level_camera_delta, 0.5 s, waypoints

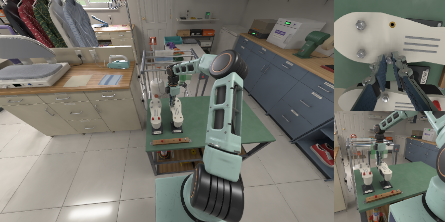R 40 606 624, -1 100 0, 43 0 -91, 13. Base. Camera 782, 0 74 67, 100 0 0

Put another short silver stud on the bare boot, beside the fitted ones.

R500500500499628499487 B500500500
